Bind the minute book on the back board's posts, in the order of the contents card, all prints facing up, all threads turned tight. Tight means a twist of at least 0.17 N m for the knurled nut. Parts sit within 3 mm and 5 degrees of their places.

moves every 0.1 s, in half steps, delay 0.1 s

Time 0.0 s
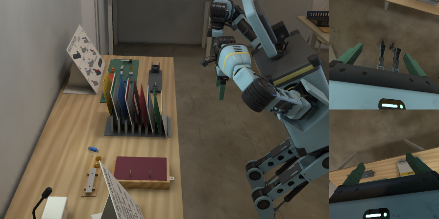C531 R565703732500600500498500400110e592673799 L563713646499600500501500600110e587677575

hold
R500496500e494504499 L500496500
R502486500e482514498 L500486500e490506501
R502474500e475512494 L500474500e482506504
R500462500500500502500e475502492 L500464500500500502500e486494505
R500452500e479492490 L502452500e491480507
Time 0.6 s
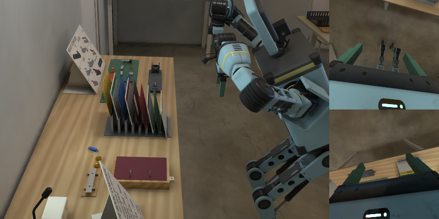C531 R566699732500600500498500400110e589675798 L563709646499600500501500600110e585678575

R502444500e485480487 L502444500e493474509
R502450500e495470490 L502448500e497470508
R500460500e502466496 L502460500e500470504
R502458500500500500500e506460497 L500458500e500468504
R502454500500500502500e510454497 L500454500500500502500e503464506
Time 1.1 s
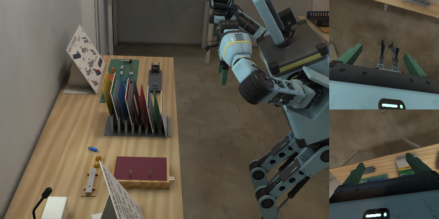C531 R566685732499600500498500400110e586669796 L564695646498600501501499600110e583671577

R502458500e510458499 L502458500e504464504
R502456500e510458497 L502458500e507462505
R500454500e512454497 L500454500e509460505
R500456500e514454497 L502454500e511460505
R502456500500500502500e518454496 L502456500e513460507
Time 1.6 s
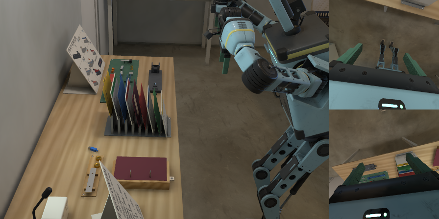C531 R566674732498600500498500400110e589657795 L564683646497600501501499600110e585660578

R502458500e520456496 L500460500e515462507
R500460500e520458494 L500460500e517464509
R498462500e521460492 L500462500e519466510
R496472500500500498500e523464492 L498472500e519474510
R494486499500500496500e525470492 L496486500500500498500e519484512
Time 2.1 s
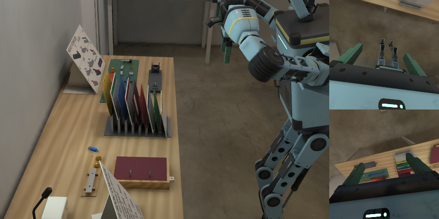C531 R567661732498600500498500400110e594644793 L564671647497600501501499600110e589650580

R492500499500500496500 L494500499500500496500e507502511
R494506501 L494506499e499510506
hold
hold
hold
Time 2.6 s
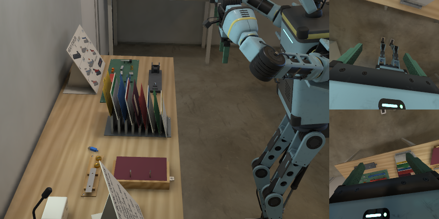C531 R565662732501600500498500400110e597642792 L563671646500600501501499600110e591650582

R504496500500500500500
L500498500 B503500501
B512501504
R496498500 B523502508
B535502511
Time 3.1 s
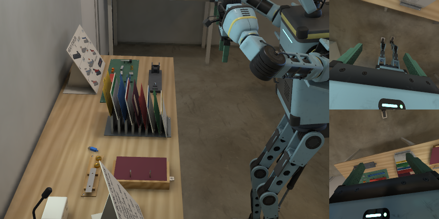C531 R563661731500600500499500400110e594641792 L561670646499600501501499600110e590650582

B545503514
B553504517
B558505519
B562505521
B564505521
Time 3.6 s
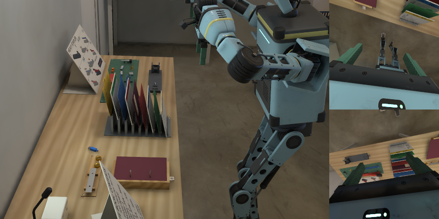C531 R532661722500600500505500400110e563641786 L535670637499600501494499600110e571650576

B564505521
B562505520
B557505519
B550504517
B542503514
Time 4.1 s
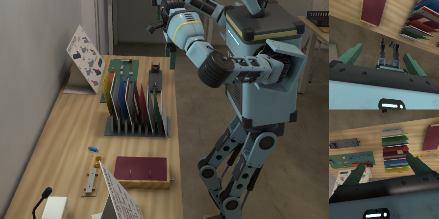C531 R495661709501600500513500401110e521641774 L505671624499600501487499599110e545650566

B533502511
B522501507
B510501504
hold
hold
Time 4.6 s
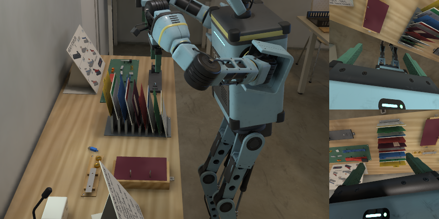C531 R481661703501600500516500401110e502641768 L493671619499600501484499599110e534650560

hold
hold
hold
hold
hold
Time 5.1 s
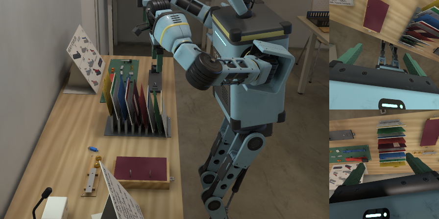C531 R482661703501600500516500401110e503641768 L495671619499600500484499599110e534650560

hold
hold
hold
hold
L496500502502500502500
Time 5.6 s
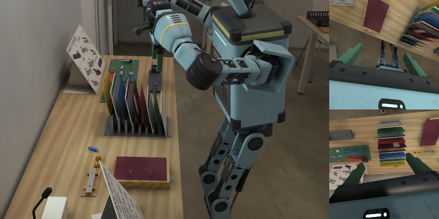C531 R482661703500600500516500401110e503641768 L495670619499600500484499599110e534650560

L492502501502500504500
L486502503503500508500
L480504504505500510500
L473504506505500512500e505498494
L467504505507500517500e507496495
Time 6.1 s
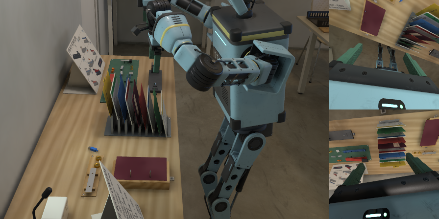C531 R482661703500600500516500401110e503641768 L491671620492600504484495599110e534650560

L461502505506500521500e507500493
L457500506508500523500e507500493
L451502506508502525500e507502491
L446496503507504531500e509502489
L442492503507504533500e511504489
